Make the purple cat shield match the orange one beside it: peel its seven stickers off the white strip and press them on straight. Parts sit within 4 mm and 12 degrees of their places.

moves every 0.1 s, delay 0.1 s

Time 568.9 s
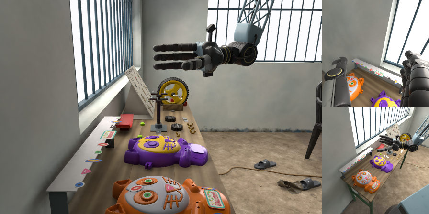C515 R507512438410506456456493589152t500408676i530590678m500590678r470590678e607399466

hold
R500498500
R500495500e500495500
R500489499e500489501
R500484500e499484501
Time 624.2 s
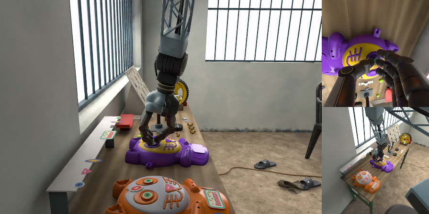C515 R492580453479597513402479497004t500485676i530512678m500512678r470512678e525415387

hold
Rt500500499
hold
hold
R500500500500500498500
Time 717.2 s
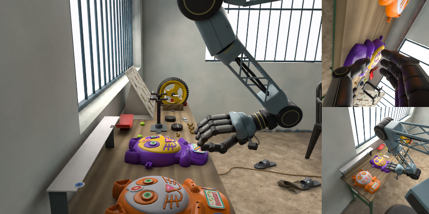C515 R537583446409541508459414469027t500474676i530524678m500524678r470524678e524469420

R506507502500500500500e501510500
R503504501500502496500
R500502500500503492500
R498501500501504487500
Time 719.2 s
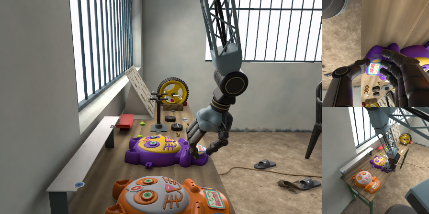C515 R536590447482594530402484489028t500474676i530524678m500524678r470524678e524419388

R501502495
R503502496
R504501497
R504501498
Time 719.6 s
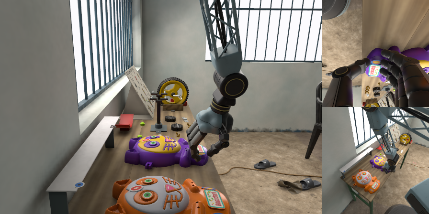C515 R537591446483594530402485490028t500474676i530524678m500524678r470524678e524420385

hold
hold
R500500500
hold
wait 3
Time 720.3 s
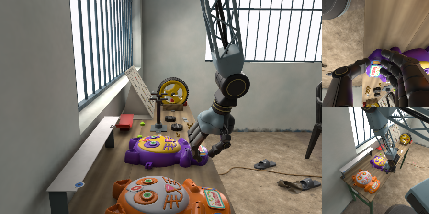C515 R537591445483594530402485490028t500474676i530524678m500524678r470524678e524421385

R501500500
R502500500
hold
hold
R498500500
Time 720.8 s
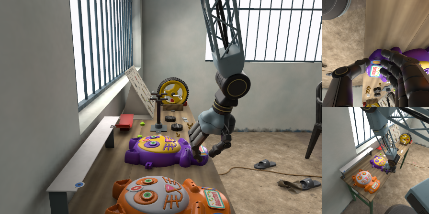C515 R538591445483594530402485490028t500474676i530524678m500524678r470524678e524421385

R497500500
R496499500
R497499500
hold
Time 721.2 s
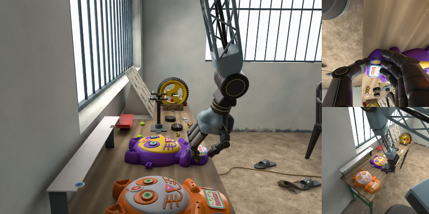C515 R537591445483594530402485490028t500474676i530524678m500524678r470524678e524421385

hold
R500500500
hold
hold
hold
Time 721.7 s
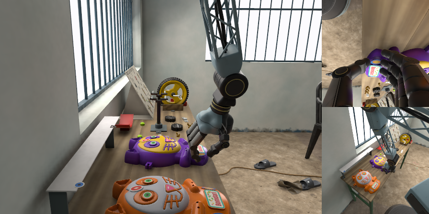C515 R536591445483594530402485490028t500474676i530524678m500524678r470524678e524420385

hold
R500500499
R501500498
hold
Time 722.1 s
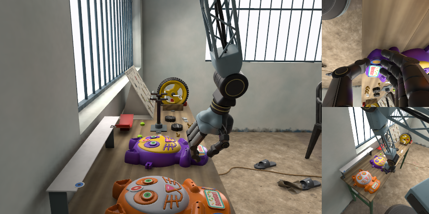C515 R536591445483594530402485490028t500474676i530524678m500524678r470524678e524420384

R500500499
R498500501
R497500502
R498499502
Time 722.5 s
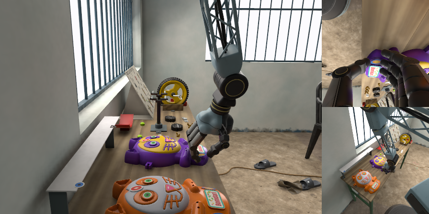C515 R536591445483594530402485490028t500474676i530524678m500524678r470524678e524420384

R498499501
hold
hold
hold
